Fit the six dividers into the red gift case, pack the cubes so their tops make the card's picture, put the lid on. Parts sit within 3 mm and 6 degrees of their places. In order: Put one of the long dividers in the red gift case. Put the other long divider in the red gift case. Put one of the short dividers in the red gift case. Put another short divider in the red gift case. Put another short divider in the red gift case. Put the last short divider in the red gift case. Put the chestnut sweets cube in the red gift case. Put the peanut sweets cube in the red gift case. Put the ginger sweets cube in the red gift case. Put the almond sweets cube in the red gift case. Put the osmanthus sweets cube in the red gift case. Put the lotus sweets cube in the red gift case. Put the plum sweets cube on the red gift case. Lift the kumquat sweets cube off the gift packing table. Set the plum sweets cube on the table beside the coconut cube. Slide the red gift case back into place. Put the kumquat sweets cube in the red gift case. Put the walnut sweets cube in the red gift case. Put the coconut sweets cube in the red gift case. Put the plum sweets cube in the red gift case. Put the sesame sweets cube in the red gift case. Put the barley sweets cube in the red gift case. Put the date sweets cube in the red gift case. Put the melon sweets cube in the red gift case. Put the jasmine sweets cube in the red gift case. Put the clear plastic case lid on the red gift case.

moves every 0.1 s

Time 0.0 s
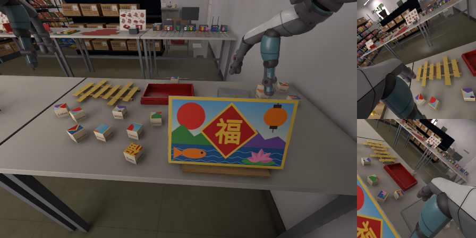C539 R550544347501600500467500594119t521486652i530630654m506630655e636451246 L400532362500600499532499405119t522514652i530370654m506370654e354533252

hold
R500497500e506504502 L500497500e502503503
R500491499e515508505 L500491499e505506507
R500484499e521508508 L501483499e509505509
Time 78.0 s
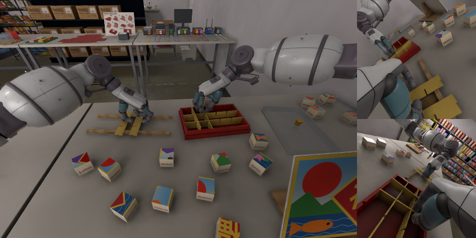C539 R529597382487599499403487482000t522550653i530567654m507567654e636526313 L456606370499600499400499504020t524470634i525414636m509445593e378562278

R500500500t501520492i499484493m500494497 Lt500498500i501503500
R500499500t500505499i500496499m500499500 Lt500495500i501506500
Rt500499500i500501500m500501500
Li500505500
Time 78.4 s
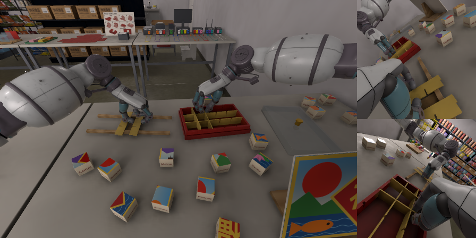C539 R529597382487599499403487482000t522548653i530568655m506568654e636526313 L456606369499600499400499504013t524466634i526419636m509445593e378562278

Rt500500499i500500499m500501499 Lt500503499i500501499
Rt500500499i500500499 Lt500501499i500503499m500500499
Rt500497500i500503500m500504500 Lt500498498i500503498m500500496
R500498500t500492500i500509500m500508501 L500498500t500498499
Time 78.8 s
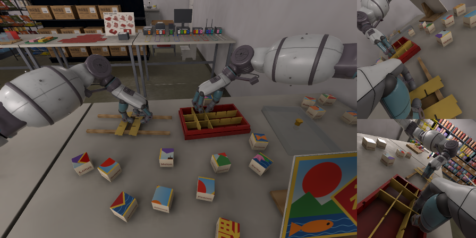C539 R529597382487599499403487481005t522546653i530571654m506571653e636526313 L456605369499600499400499504014t524467633i526420635m509445590e378562278

R500490500t500488500i500512500m500511501 L500490500t500497499i500504499m500500496
R500479500t500490500 L501479500m500500496e499487502
R499469500497504498500 L503468499501498500500m500500496e496483500
R498465499494510495500i500501500m499502500 L508463498503494499500i501505498e492484496
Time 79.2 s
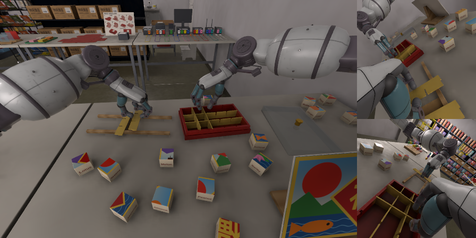C539 R529588382488599497402488485026t522535653i530581654m506581654e636523312 L457596369500600500400500502013t524466633i526420636m509445585e378558279

R497469500490516492500 L518467496506485497500e485491488
R496475500487521490500 L527474494509477495500e479495481
R496482500485525488500 L534481493511472494500e478498479
R496484500484526488500 L536485492512471493500e480497480
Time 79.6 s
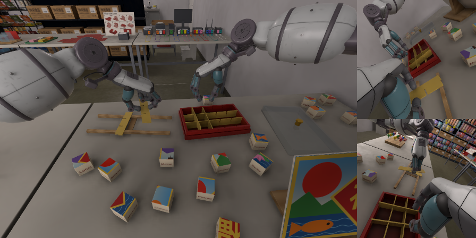C539 R528578381500598480401503516027t522534653i530581654m505581654e633514313 L468586368503599512405506471013t524466633i526420636m509445585e371555273

R496486500484525488500e487480505 L537487492513471493500
R497487501485524488500 L536487492513472493500
R498488500486524488500 L536488492512473493500
R498487501486524489500 L537488492512473493500
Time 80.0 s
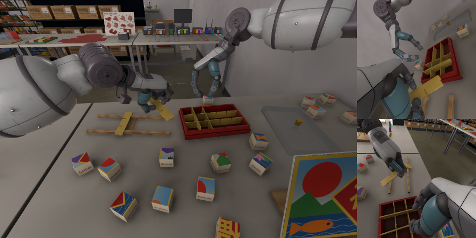C539 R527572380505591459415525545027t522534653i530581654m505581654e628506315 L482581366503596529424521439013t525466633i526420636m509445585e368553270

R498487500485524488500 L538488492513472493500
R498487500484525488500 L540488493513471493500
R498487500484526487500 L540488493513470493500
R499487501484526487500 L541487493513469493500
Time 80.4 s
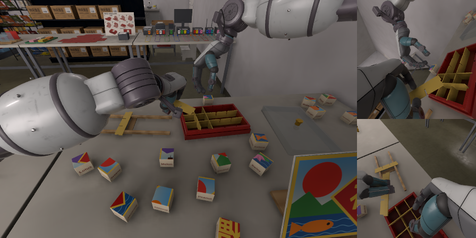C539 R526567379501579438441550563027t522534653i530581654m505581654e621497316 L497576363497589545456539419013t525466633i526420636m509445585e378561278

R499487500484526487500 L538487494513472494500
R500487500485526488500 L532489495511477496500
R499489496485524488500 L520493497507484498500
R498492492486522489500 L509498498
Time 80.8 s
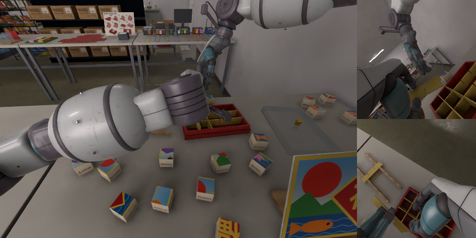C539 R525561378488564424474572564027t522534653i530581654m505581654e613489317 L508571362488584554483551416013t525466633i526420636m509445585e397568290

R497499487489517491500
R496507484494511494500
R497508486
R499505493499501499500
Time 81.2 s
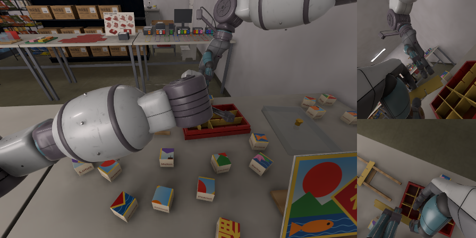C539 R524563372482559421488578561027t522534653i530581654m505581654e613487316 L508572362488583554483552416013t525466633i526420636m509445585e399568291

R500501498
hold
hold
R498506494498499501500t500501500i500499500m500498500
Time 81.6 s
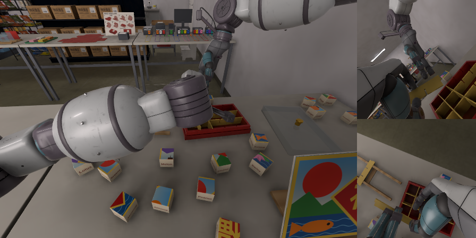C539 R524563372482558421488579561027t522534653i530581654m505581654e613487316 L508572362488583554483552416013t525466633i526420636m509445585e399568291

R496512488496499501500t500504500i500496500m500495500
R496515484496499500500
R496512485i500496500m500495500
R497509486t499502500i500496500m500495500
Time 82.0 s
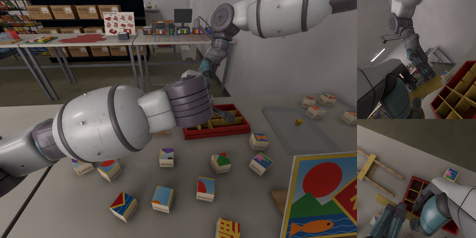C539 R522568366483555418487581557018t522538653i530577654m505575654e614488317 L508572362488583554483551416013t525466633i526420636m509445585e399568291

R497506489t499502500i500496500m500495500
R499504494t500503500i500496500m500495500
R500502498i500496500m500495500
Rt500503501i500496500m500495500
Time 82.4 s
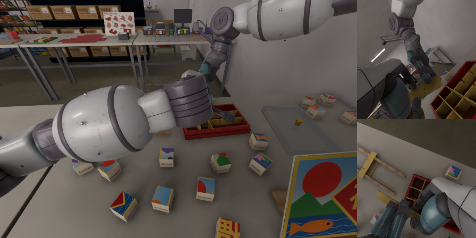C539 R521570363483555418487581557009t522541653i530572655m505569655e615489316 L508572362488583554483552416013t525466633i526420636m509445585e399568291

Rt500503501i500495500m500495500
Rt500504500i500495500m500496500
Rt500506500i500495500 Lt499498499i501506497m500500498
Rt500506500i500496500
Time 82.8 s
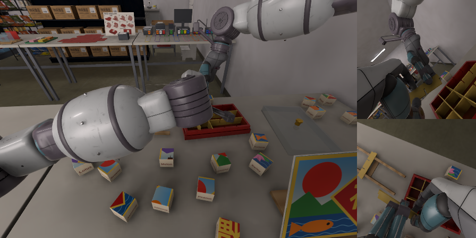C539 R521569364483555418487581557001t522545654i530567655m505565655e615489316 L508572362488583554483552416013t525466633i526420636m509445583e399568291

Rt500505499i500497499m501497499 Lt499496499i501507497m500500497
Rt502517493i499488495m501493496 Lm500500497
Rt503529487i499481491m501488494
Rt504533484i499479489m501488493 Lm500499498
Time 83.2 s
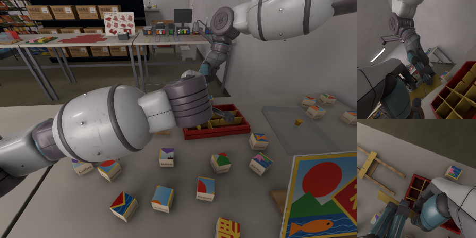C539 R521570363483555418487581557000t522547653i531565654m506564654e615489316 L508572362488583554483552416013t525466634i526420636m509445580e399568291

Ri498478490m501487494
Rt504532486 L500500500
Rt504532486 Lt500498499i501504498
L500499499t501500500i500501500m500501501
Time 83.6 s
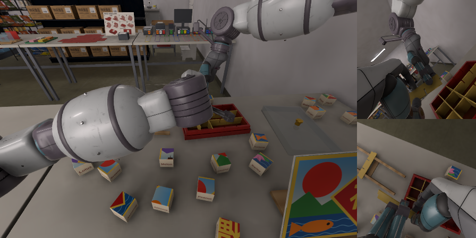C539 R521570364483555418487581557000t522547653i531564654m506564655e615489316 L508571362488583554483552416013t525466634i526420636m509444579e399568291

Lt500501500i500499500
hold
Lt500502500i500498500
Lt500502500i500498500
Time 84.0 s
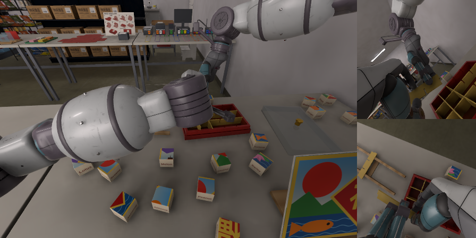C539 R521569364483555418487581557000t522547653i531564654m506564655e615489316 L508571362488583554483552416015t525468634i526419636m509445580e399568291

L501496497t500504500i499494500m500500503e500495501
L502488492t499502500m500500507e501491503
L500480487500502500500m500500507e496487501
L495476484498505501500m500500507
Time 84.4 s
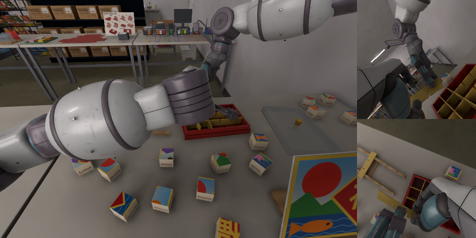C539 R521570364483555418487581557000t522547653i531564654m506564655e614489316 L508566358488583554481551416020t524470634i525413636m509445587e398566292

R501500501502496502500 L482483489495512503500m500500506
R503502504506489505500 L467500500491520505500
R506503507511482509500 L454515509489526506500e436492455
R508504510515477512500 L449521512488529506500
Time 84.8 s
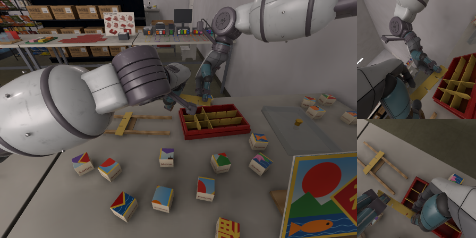C539 R523570365490560421474575561000t522547653i531564654m506564655e617491316 L498566358494588547459541419020t524470634i525413636m509445592e382561282

R510504511516474513500 L449520512488530505500
R511503511517474513500 L451520513488530505500i500501500
R510503511516475513500 L452519514488529504500
R510504510516475513500 L453520514488527504500
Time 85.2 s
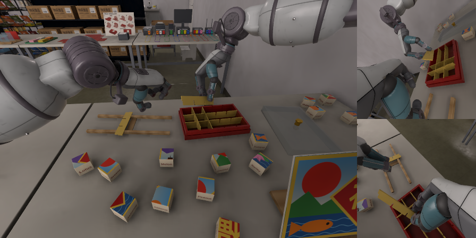C539 R528573371505579438436550559000t522547653i531564654m506563655e624497314 L476576362503595531423522440020t524470634i525414636m509445592e365555267

R511505510515475513500 L453519514488527505500
R512504510516474513500 L453521514488528506500
R513505510516473513500 L452521515488529506500
R513505510517473514500 L452523515488530506500
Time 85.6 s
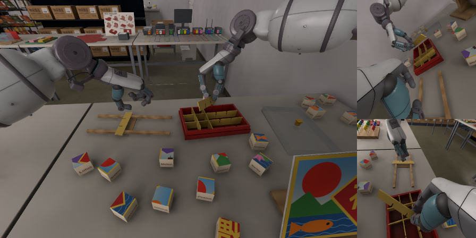C539 R533575376508592461411524539000t522547653i531564654m506563655e631506312 L457584367504599514404508473020t524470634i525414636m509445592e364555266

R513506511517473514500 L454523514488529506500
R513505511517473514500 L462527511489525506500
R514507510516473514500 L471529508492519505500e519500520
R514511510516473514500 L483528504495510504500
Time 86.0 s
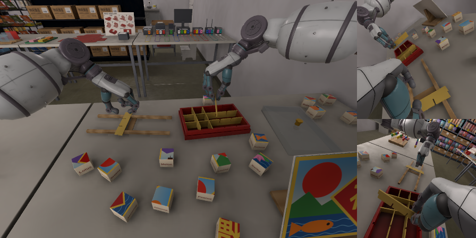C539 R538578381499599486400500505000t522547653i531564654m506563655e638515309 L443594370501600501400501504020t524470634i525414636m509445592e372557274

R513517509515476512500 L493522502
R508521506510484507500 L499512501
R504521503504493503500 L500505500
R500514501 L500501500500500500500
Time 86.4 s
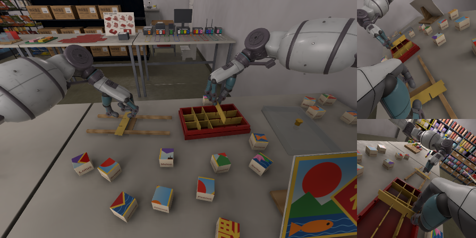C539 R541585384491600497402491485000t522547653i531564654m506563655e640521308 L442598370499600500400499504020t524470634i525414636m509445592e373558275

hold
R500500499
hold
hold
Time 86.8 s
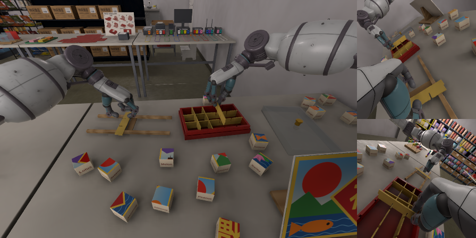C539 R541586384491600497402491485000t522547653i531564654m506563655e640522308 L442599370500600500400500504020t524470634i525414636m509445592e373558275

hold
R500501500500499500500
R499501501499497501500 L500503500
R499502501498496502500 L500505499
R499503501497495502500 L500507500500501500500
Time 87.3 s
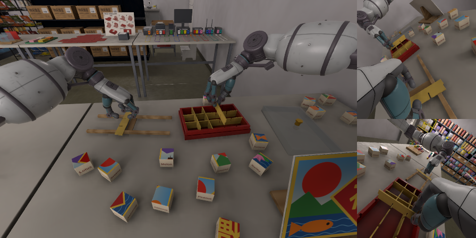C539 R540586384490599495402489482000t522547653i531564654m506563655e639522309 L442600370500600500400500504020t524470634i525414636m509445592e373559275

R499504501498496501500 L500506500
R499503501 L501506500
R500503500 L500506500
R500504500 L500504500
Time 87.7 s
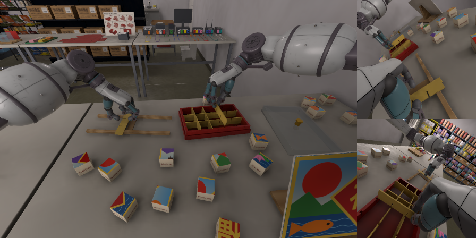C539 R540588384489599493403488479000t522547653i531564654m506563655e637523311 L442602370500600500400500505020t524470634i525414636m509445592e374560275

R500505500 L500502500
R500506500
R500506500
R500506500
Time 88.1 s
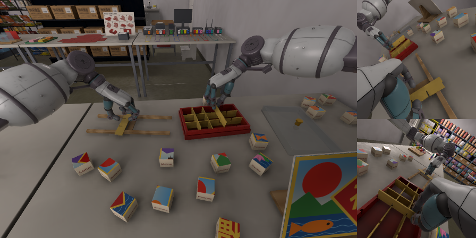C539 R540590384489599493403488479000t522547653i531564654m506563655e637523311 L442603370500600500400500505020t524470634i525414636m509445592e374560275

R500506500
R500505500
hold
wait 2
L500501500
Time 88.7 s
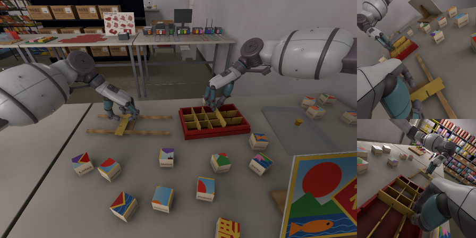C539 R540592384489599493403488479000t522547653i531564654m506563655e637524311 L442603370500600500400500505020t524470634i525414636m509445592e374560275

R500501500 L500504500499499500500
R500503500 L500506500
R500505500 L500506500
R500505500 L499505500
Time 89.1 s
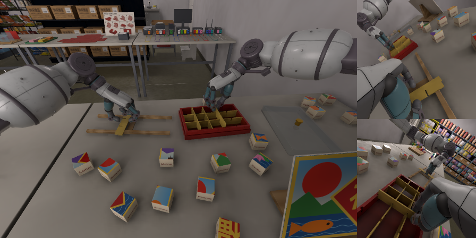C539 R540593384489599493403488479000t522547653i531564654m506563655e637524311 L442604370500600499400500504020t524470634i525414636m509445592e374561275

R500506500501500501500
R500506499 L500502500
R501506499501500500500
R500506500501500500500
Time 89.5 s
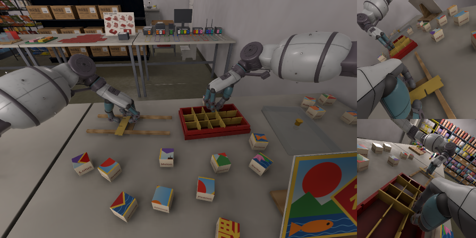C539 R540595384488599494403487479000t522547653i531564655m506563655e637525311 L442606370500600499400500504020t524470634i525414636m509445592e374562275

R500507500
R500505500
Rt505533485i498479489m501488493
hold
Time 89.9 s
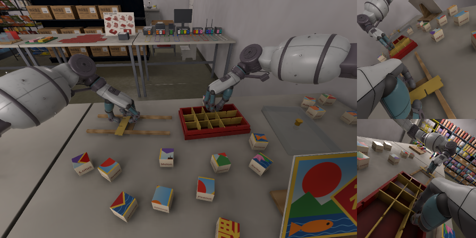C539 R540597384488599495403487479000t522547653i530564654m507563655e638526311 L442605370500600499400500504020t524470634i525414636m509445592e374562275

R500501500
hold
Rt504526489i500483492m499490494 Lt500499500i500502500
Rt501510497i501493498m499496498 Lt501495500i501505500
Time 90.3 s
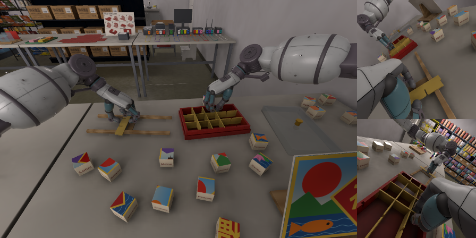C539 R540597384488599495403487479000t522547653i527564654m507563654e638526311 L442605370500600499400500504020t524470634i525415636m509445592e374562275

R500500500t500499500i501500500m501500500 Li501506500
Ri502501500m501500500 Lt500496500i501506500
Rm501501500
Rt500500499i500501500 Lt500501499i500502499
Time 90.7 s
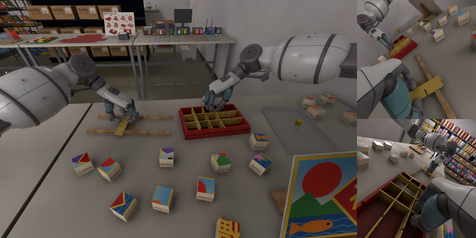C539 R540597384488599495403487479000t522545653i528566654m507565655e638525311 L442605370500600499400500504013t524466634i526420636m509445592e374562275

Rt500498500i500502500m501503500 Lt500499498i500503498m500500498
Rt500494500i500508500m500509500 Lt501496497i501505497m500501496
R500499500t500490500i501511500m499513499 L500499500
R500490500t499490500i501512500m499513499 L500490500t500494498i501506498m500500496
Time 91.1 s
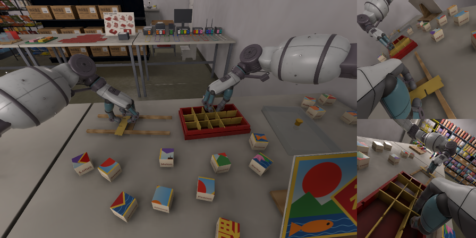C539 R540597384488599495403487479014t522539653i528573654m508574654e638526311 L442605370500600499400500504013t525466633i526420635m509446589e374562275

R500479500t499495500m499508500 L500479500m500500496e498487501
R500466500499505497500 L504467500501498500500m500500496e497482501
R501459500496511494500 L510461499502495499500t500495498m500500496e495483499
R501459501493518490500i501500500m499500500 L527464498505487495500e491493493
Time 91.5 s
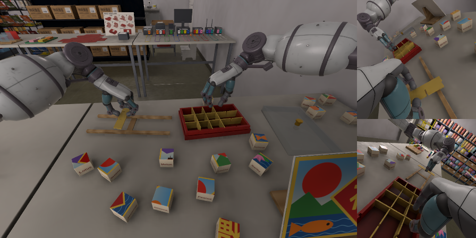C539 R540585384492599493401491486027t521534653i529581654m507581654e638521310 L444594370500600500400500501013t524466634i526420636m509446584e373556275

R502465502491524486500 L544471497508478492500m500500496e486500486
R502469502490528484500e496475498 L556477497510471490500e484503483
R503472502490529484500 L559479496510469489500e487500486
R504475502491527485500 L557481496510471489500m500499498
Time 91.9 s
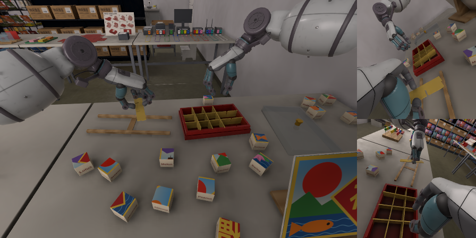C539 R542574384506598481402509517027t521534653i530581654m506581654e637511309 L461585370507599511405510472013t524466634i526420636m509446580e368555270

R503476503491525486500 L554482496511473490500
R503478503492524486500 L551485496510475490500
R503479502492523487500 L551485496510476490500
R503479502492523487500 L551486497509476491500
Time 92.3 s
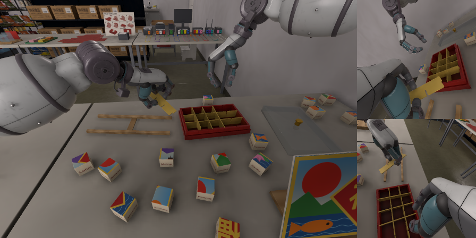C539 R544563384516592463420534550027t521534653i530581654m506581654e632500309 L485577369513595529427529438013t524466634i526420636m509445579e369555271

R504479502492524486500 L553486497510475491500
R504478503492524486500 L555484497511473491500
R504477502491526485500 L558483497511471490500
R505475503490528484500 L562481498511470490500e572525545
